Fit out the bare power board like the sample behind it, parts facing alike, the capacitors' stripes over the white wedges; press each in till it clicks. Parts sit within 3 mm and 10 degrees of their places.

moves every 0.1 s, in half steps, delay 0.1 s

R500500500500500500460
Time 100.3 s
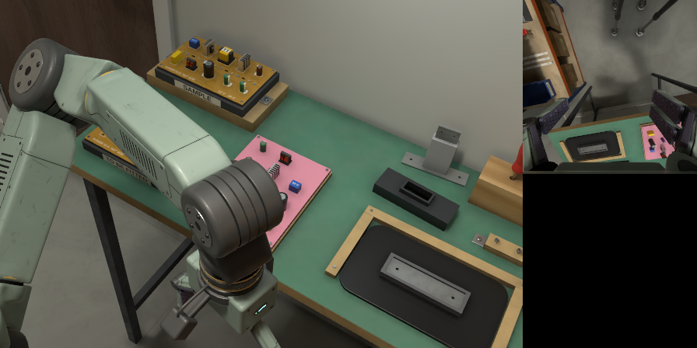C549 R496663330500600500429500571120e439625396

R503504514500492500460e504518509
R509510537500482500460e504536522
R518518564500468500460e482534526
R525524587500454500460
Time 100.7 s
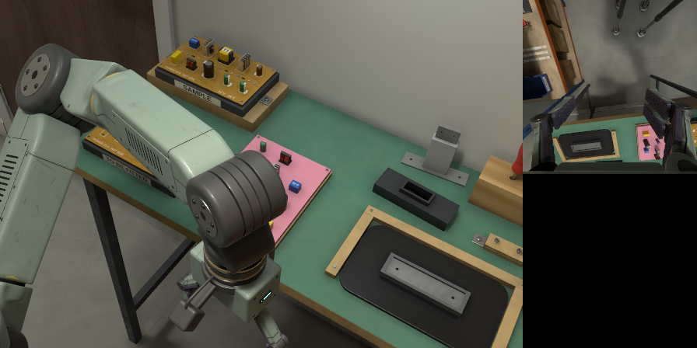C549 R498665337500600500421500561096e438630399

R528528605500446500460
R532530616500440500460
R535532620502438500460
R533532622502436500460
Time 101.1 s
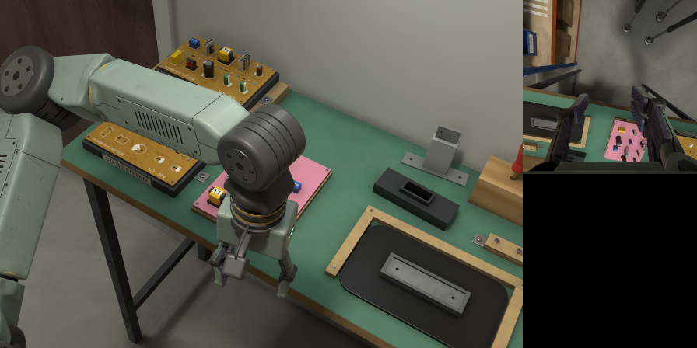C549 R504672361499600499402500522059e428634403

R533532620502436500466
R533532620502436500500
R535532622502436498500
R535532622502436498500
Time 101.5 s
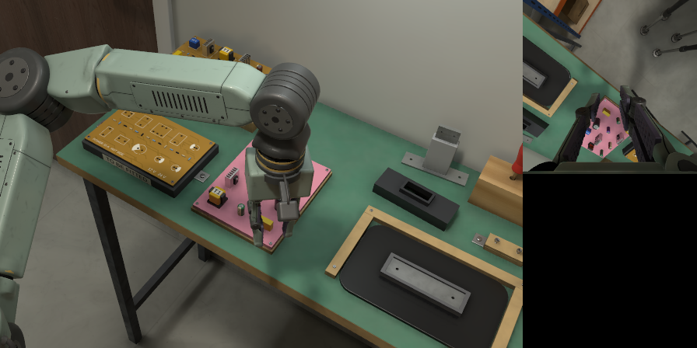C549 R511679387499600499403499476025e425636405

R535532624502436500500
R535532624502436500500
R532530616504440499500
R531528610504442499500
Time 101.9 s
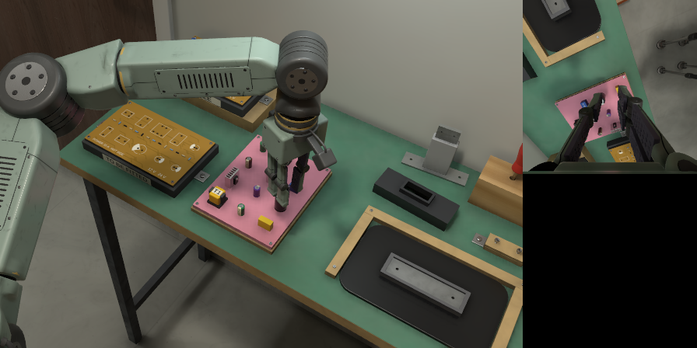C549 R518685412499600499424499435026e429639405

R528530592502450500500
R524534571502462498500
R514530544504476497500
R508522519
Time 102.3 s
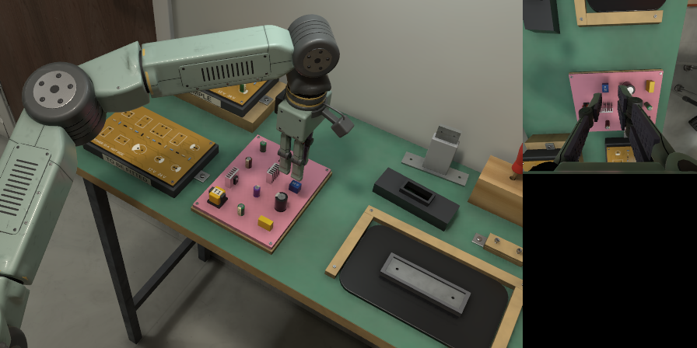C549 R522692428500600499446499416026e436643406

R504514501
hold
R500502500
R500500500
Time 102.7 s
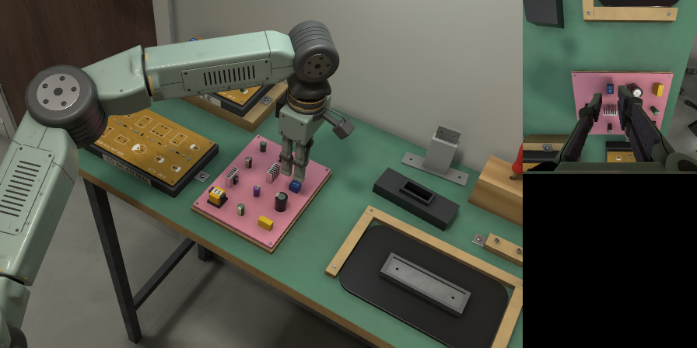C549 R522694429500600500447500415026e435644406

hold
hold
R500504500
R500524498
R500546498
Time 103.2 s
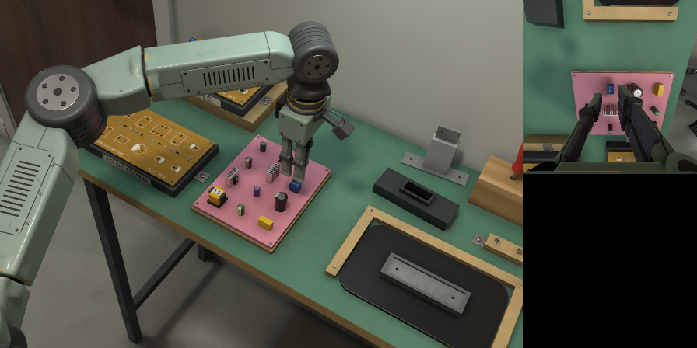C549 R522696428500600500447500415026e435645406

R502554498498502500500
R500548500
R500532500500500500500
R500518500
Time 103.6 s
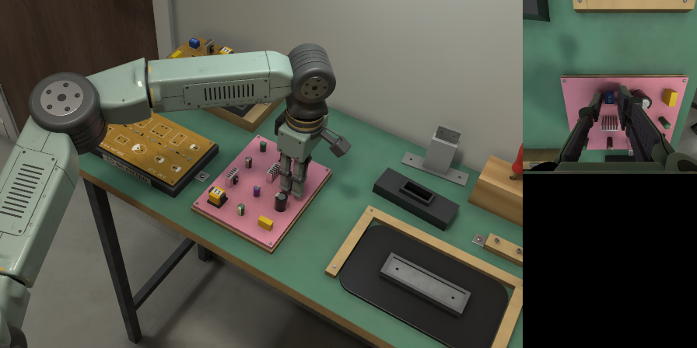C549 R522706428500600500446500416026e435649408

R500506500
hold
hold
R500500500500500500481
hold
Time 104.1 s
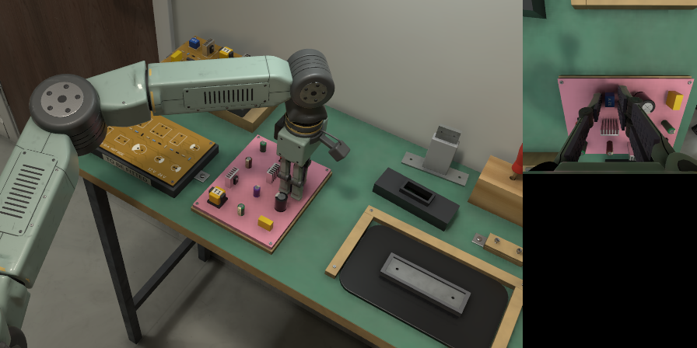C549 R522707428500600500446500416026e434650408

hold
hold
hold
hold
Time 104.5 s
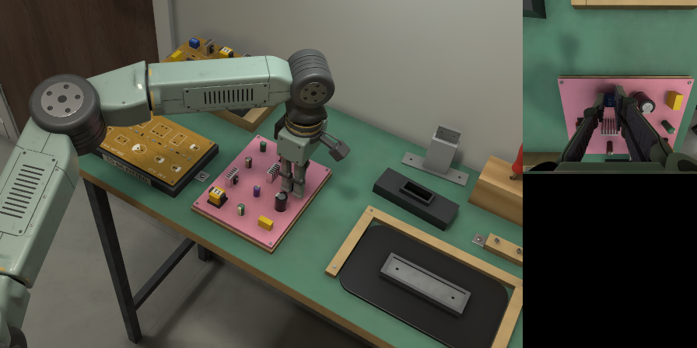C549 R523707428500600500446500416014e435650408

hold
hold
hold
hold
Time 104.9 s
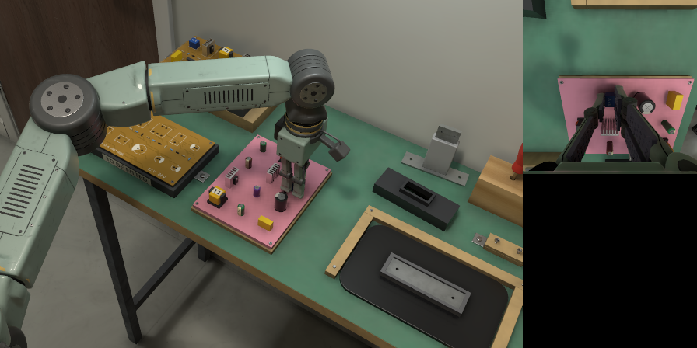C549 R523707428500600500446500416014e435650408

R500488500
R500476500
R500460500
R496454503
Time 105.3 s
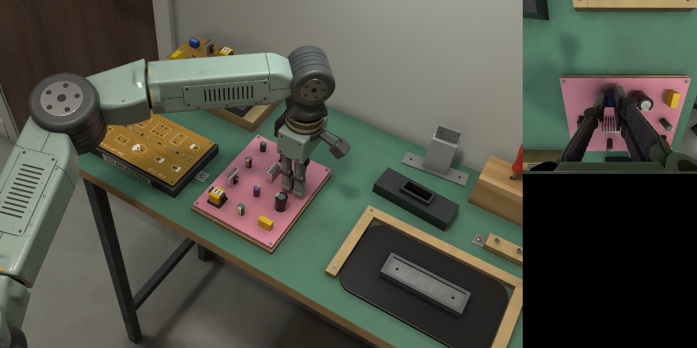C549 R522704428500600500446500416014e435648407

R482458512
R459470522
R437482534
R419488544
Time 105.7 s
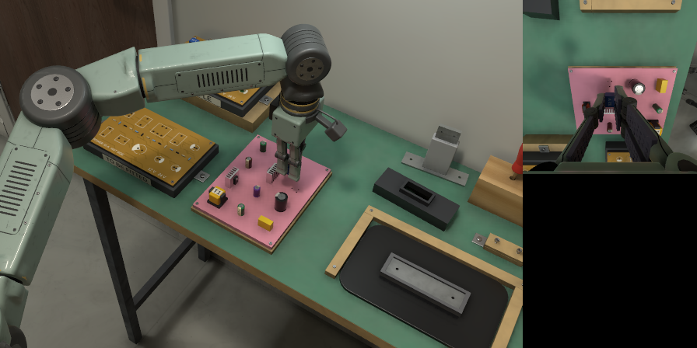C549 R517696431500600500446500416014e428644407

R406494552
R397498556e421494501
R397500558e422496496
R397500558
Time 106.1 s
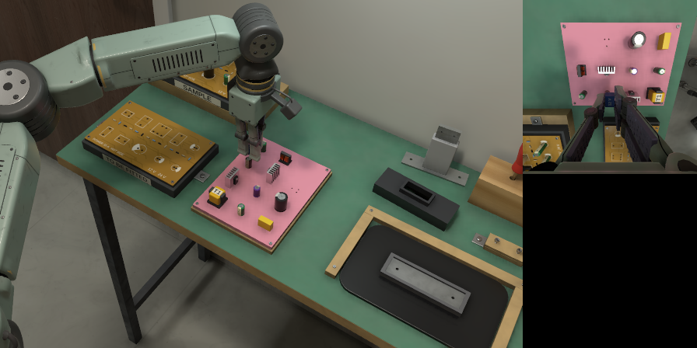C549 R496695442500600500446500416014e411644408

R399500556
R395500558
R397500556
R399500556
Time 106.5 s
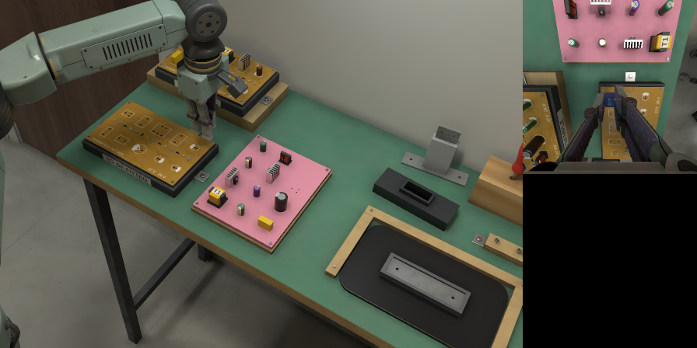C549 R474694455500600500446500416014e397645406

R399502556
R399502556
R404504555
R410508550
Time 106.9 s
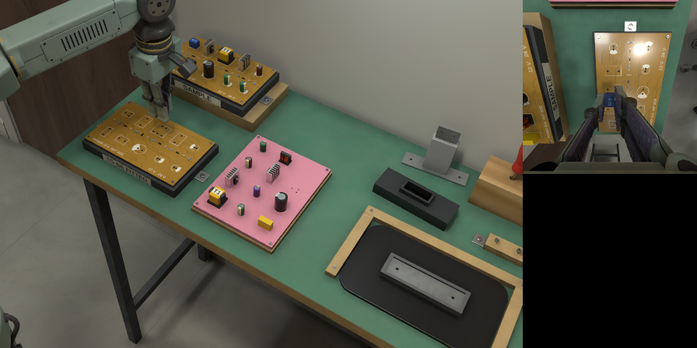C549 R452695466500600500446500416014e388647404

R428514540
R448518528
R474522515
R491526506
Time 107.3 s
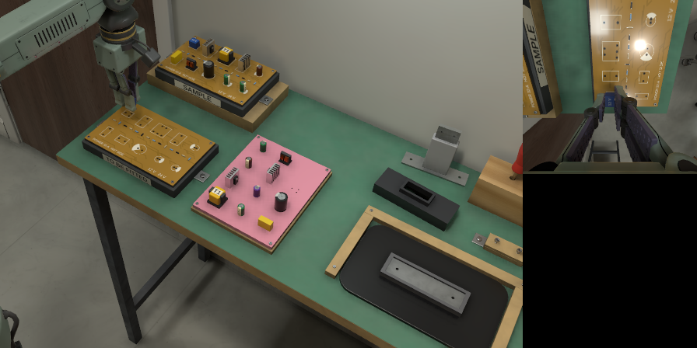C549 R439698474500600500446500416014e384649403

R500520500
R500512500
hold
R500502500
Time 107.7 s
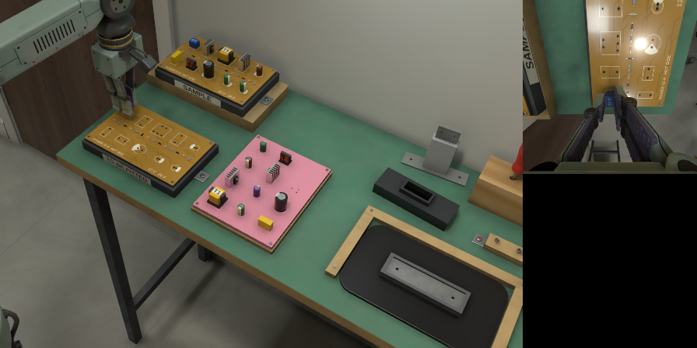C549 R438701474500600500446500416014e383651403

hold
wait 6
R500504498
R500508498
R500512498
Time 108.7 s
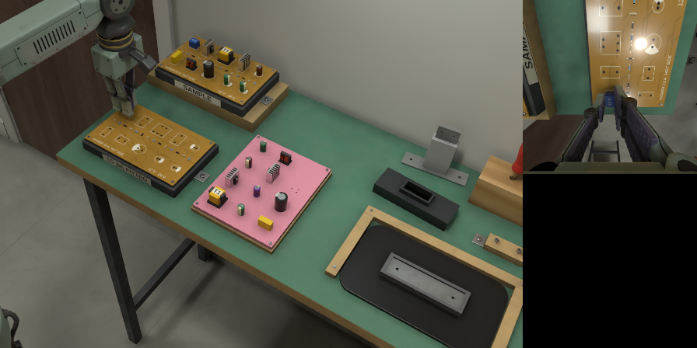C549 R438702474500600500446500416014e383651403

R500512500
R500510500
hold
hold
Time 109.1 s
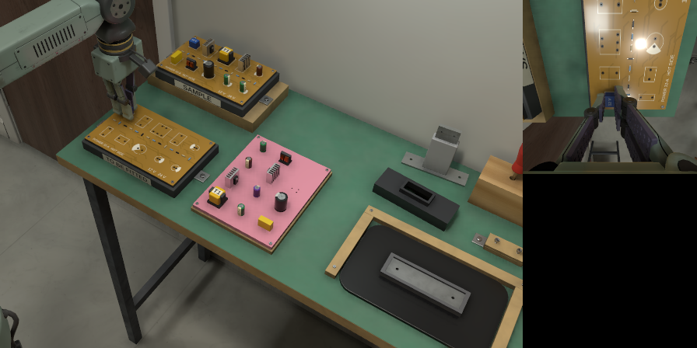C549 R438703474500600500446500416014e383652403

R500528500
R500546500
R500550500
R500546500
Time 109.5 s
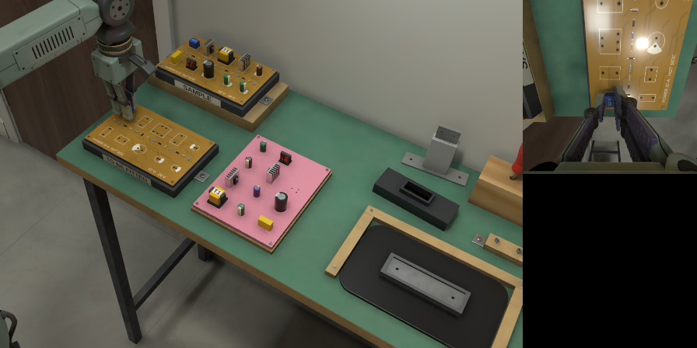C549 R438704474501600502446502416014e382652403

R500524500
R500502500
R502498500
hold
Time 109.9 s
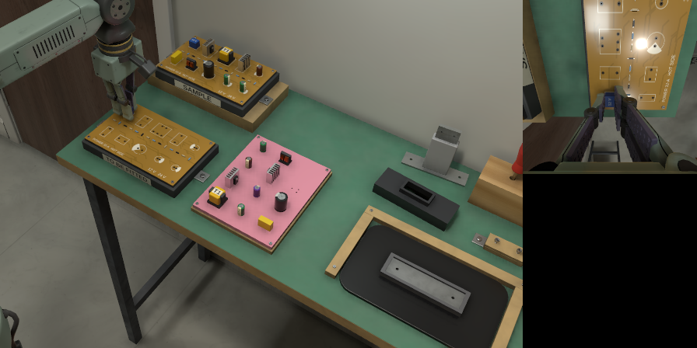C549 R438704474500600500446500416014e382652403

R502496500
hold
R500496500498500500510
R500496500500500500509
hold
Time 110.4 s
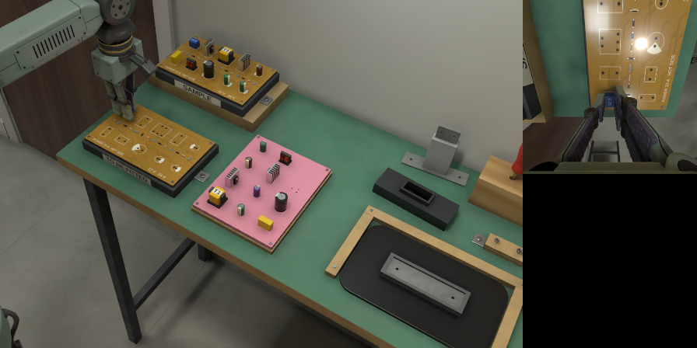C549 R438703474500600500446500416018e383651403

hold
R500500500
R500490500
R504476497
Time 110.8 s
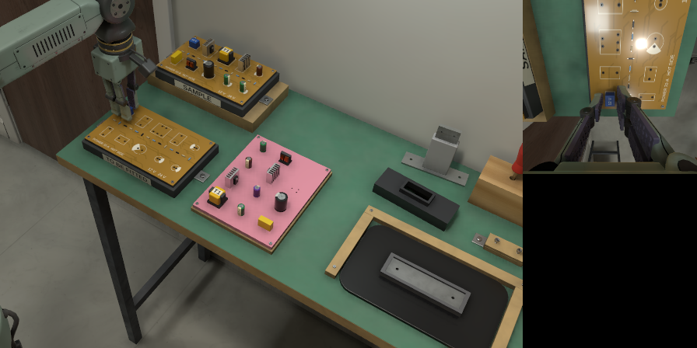C549 R438703474500600500446500416023e383651403

R515470483
R533472467
R552478450
R569486434
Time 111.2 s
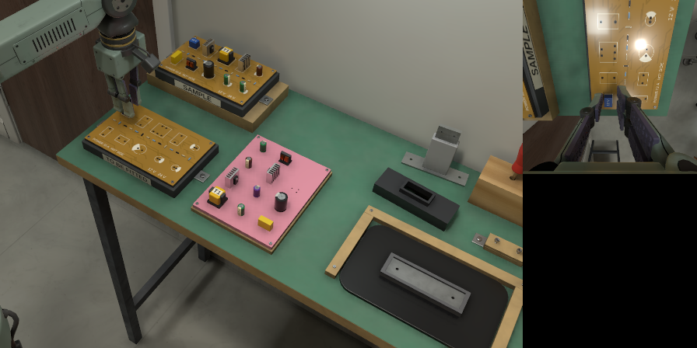C549 R443697469500600500446500416023e383647402

R579494422
R582498419
R588500416
R586500417
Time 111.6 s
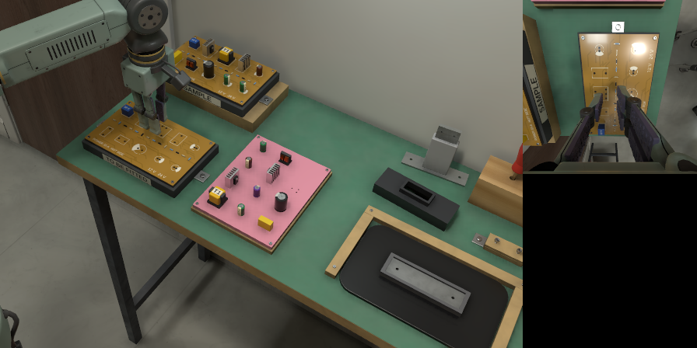C549 R460696453500600501446501416023e386645402

R588500414
R588500414
R588500416
R586500417
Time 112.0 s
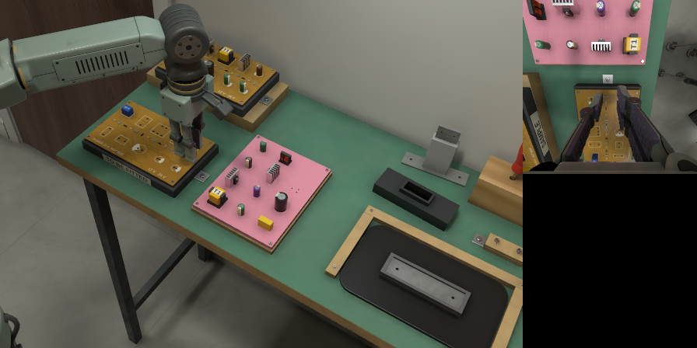C549 R478696435500600501446500416023e395642404

R584500417e560484507
R586502417e565500512
R582504419e570520517
R574510427
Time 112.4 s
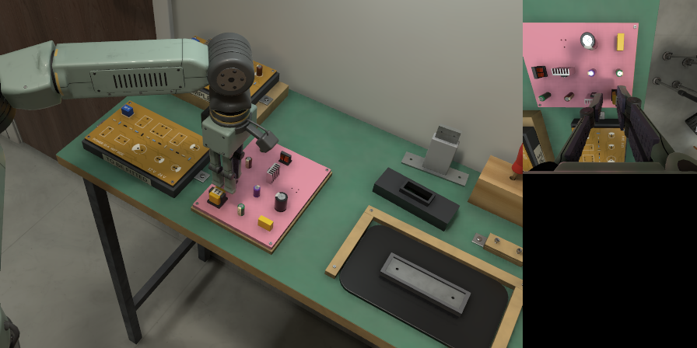C549 R497696418500600501446500416023e409642407

R560514442
R543518459
R523520479
R509520492
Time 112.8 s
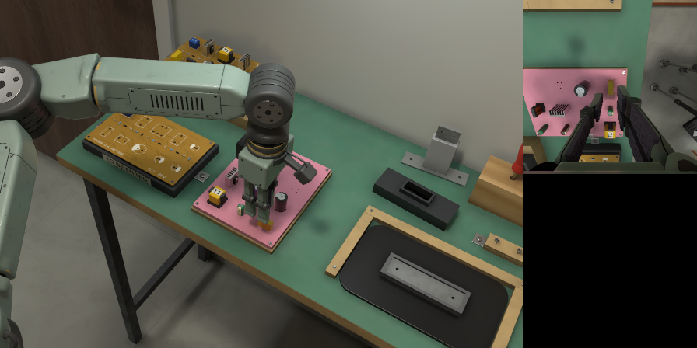C549 R508699407500600501446500416023e418643408

R500514500
R498506500
hold
hold
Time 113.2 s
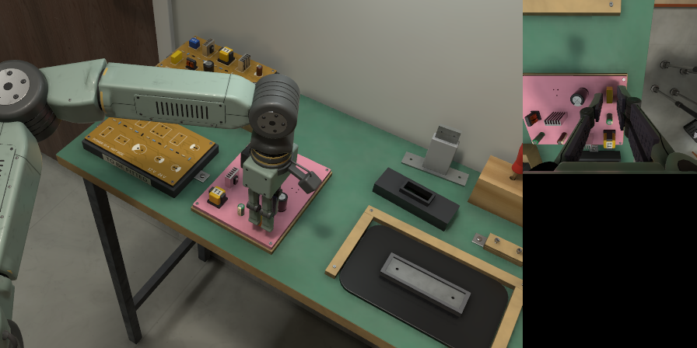C549 R508702406500600500446500416023e418644408

R500516502
R500528502
R500526500
R498514500
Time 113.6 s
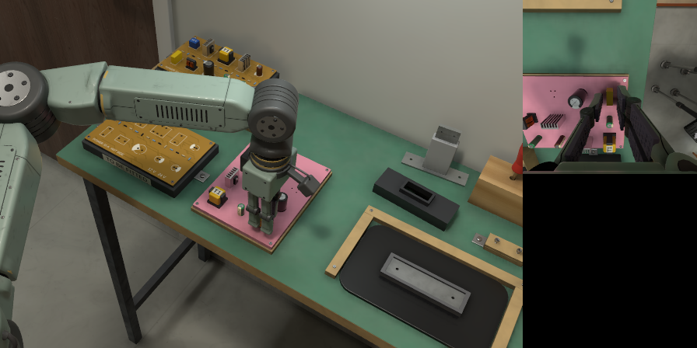C549 R508705406500600500446500416023e418646409

R498506500
hold
R500500500500500500477
hold
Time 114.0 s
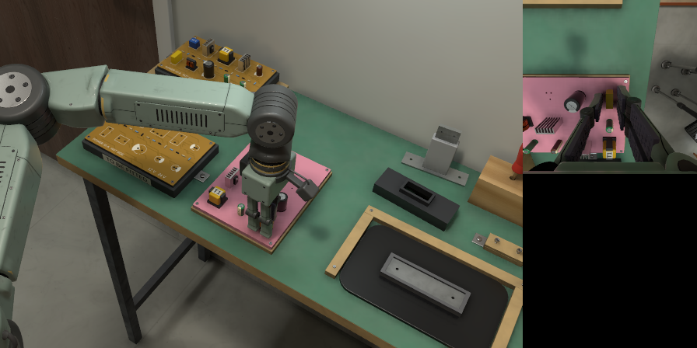C549 R508707406500600500446500416023e418647409

hold
hold
hold
hold
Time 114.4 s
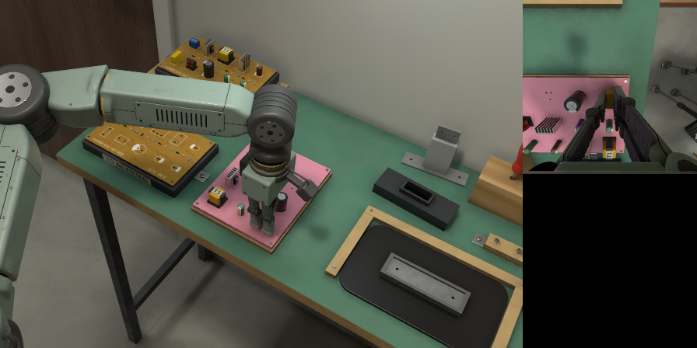C549 R508707406500600500446500416010e418646409

hold
hold
hold
hold
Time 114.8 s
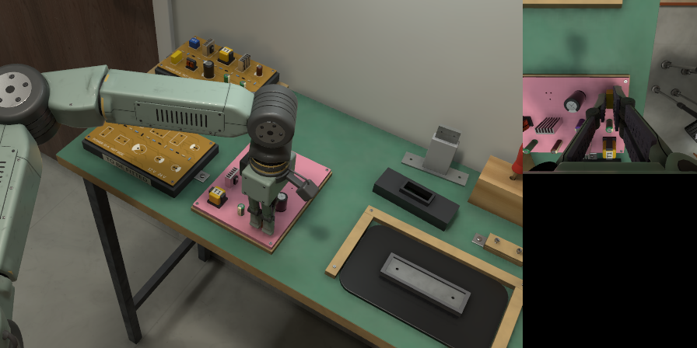C549 R508707406500600500446500416010e418646409

R500488500
R500474500
R500460500
R498454502500498500500
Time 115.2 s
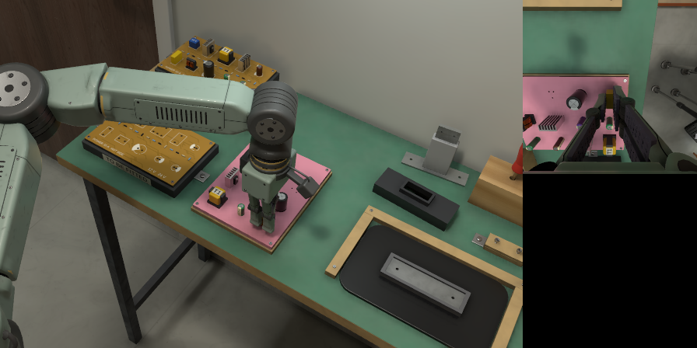C549 R508703406500600500446500416010e418644408

R482462512500490500500
R462472525498480500500
R441482542498466500500
R426490553500456500500
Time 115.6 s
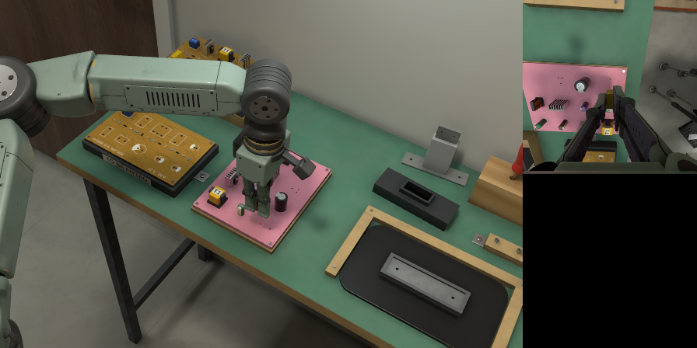C549 R503695410500600500455500411010e411641407

R412496561500450500500
R406498564500448502500
R403500567500444502500
R403500567500444502500
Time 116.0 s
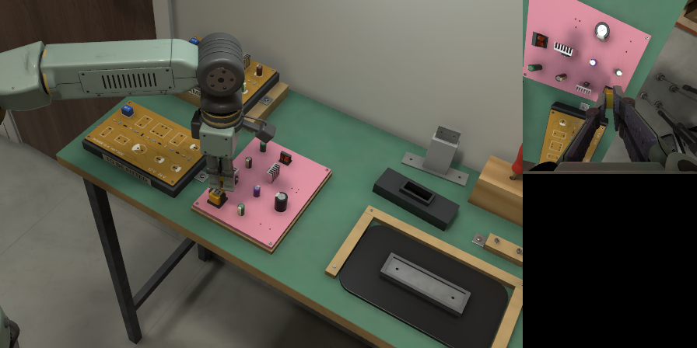C549 R484694423500600500491500400010e394639403

R401500568500444500500
R403500567500444500500e438522483
R403500569500444502500e444528486
R405500569500446502500e452514483
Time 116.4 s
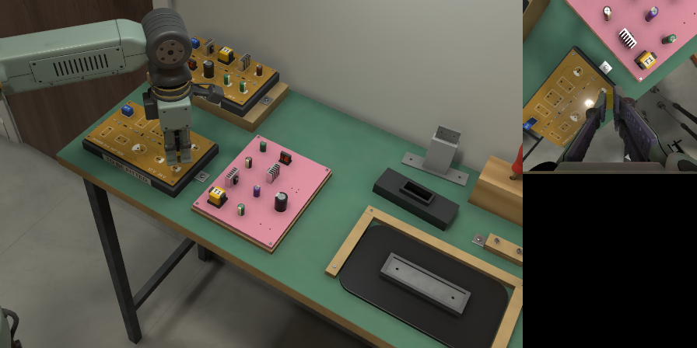C549 R463694437501600500532499405010e380643399

R403500567500444502500
R403500567500444500500
R410504564502448500500
R415508559502452502500
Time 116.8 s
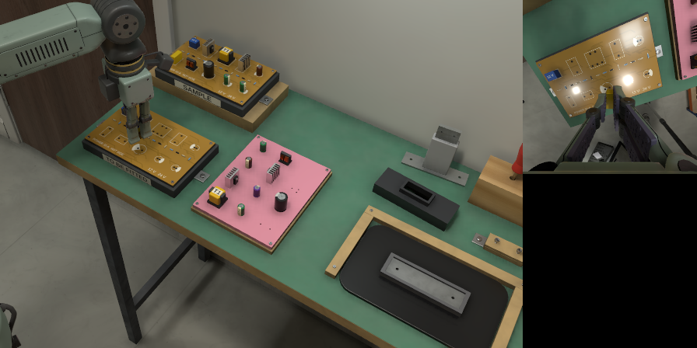C549 R442695451501600499567499426010e372643395

R433514545500462502500
R451520534500472502500
R475524519500484500500
R491526506
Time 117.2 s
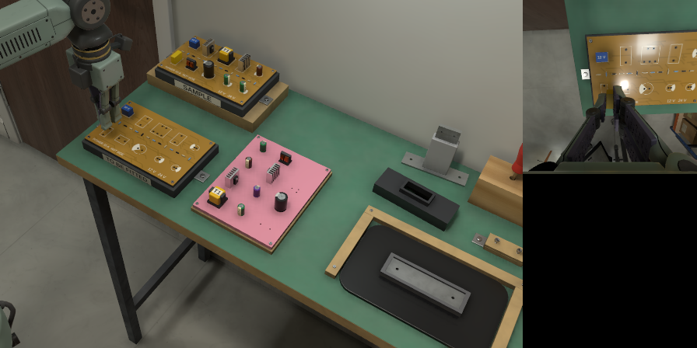C549 R430698460500600499584500446010e369645394

R500520500
R502512500
R502506500
hold
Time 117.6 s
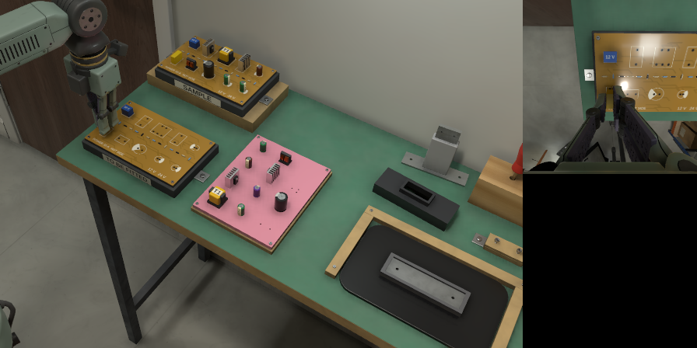C549 R429702461500600500584500446010e369646394

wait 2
R500500500
R500502500
R500508500
R500514500
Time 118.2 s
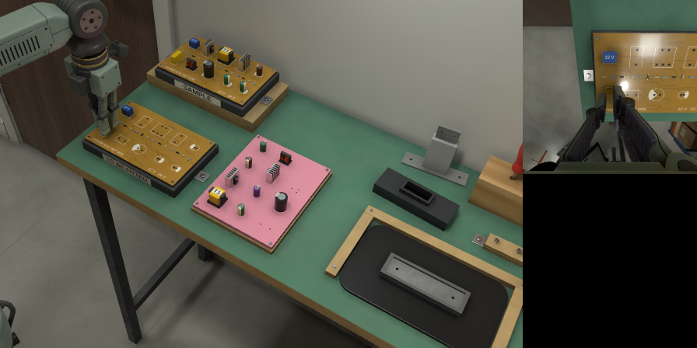C549 R429702460500600500584500446010e369646394

hold
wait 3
R500516500
R500526500
R500528500
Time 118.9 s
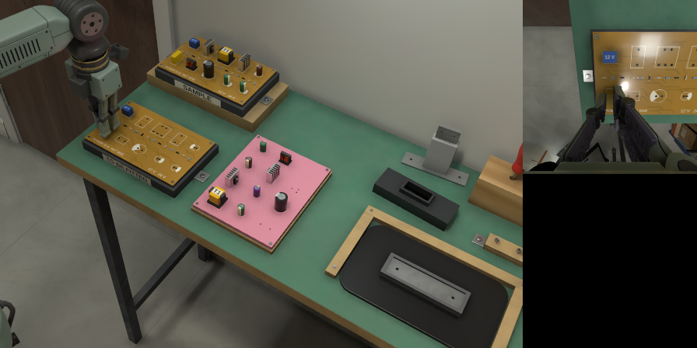C549 R429703460500600500584500446010e368647394

hold
R502512500
R502500500
R502496500
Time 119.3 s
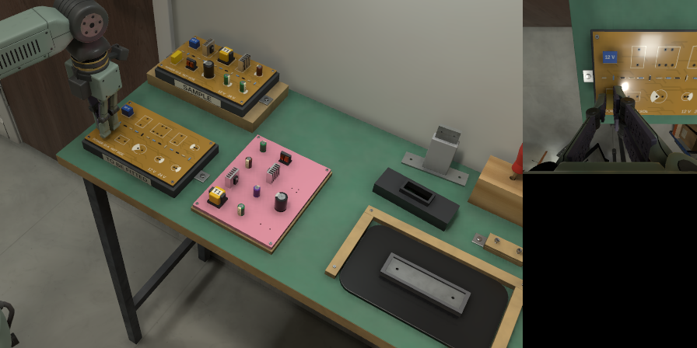C549 R429704461500600500584500446010e369647394

hold
hold
R500496500500502500510
R500496500500502500509
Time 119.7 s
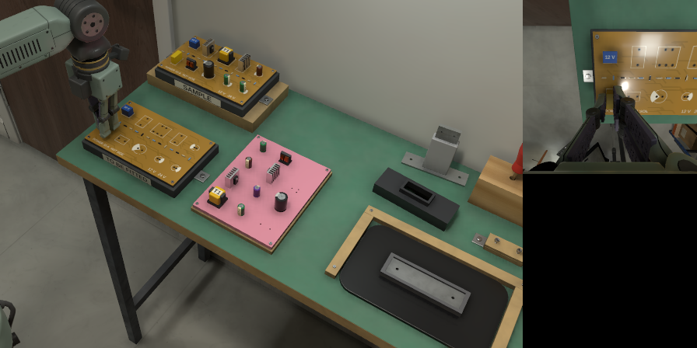C549 R429704461500600500584500446010e369647394

hold
R500500500
hold
hold
R500492500
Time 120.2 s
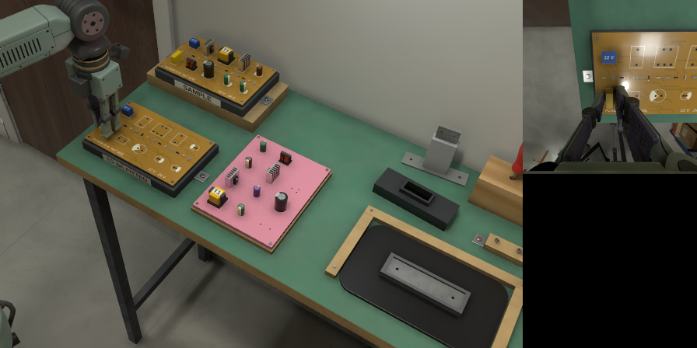C549 R429703461500600500584500446019e369647394

R500480500
R511468494500500500508
R530462486
R554466476
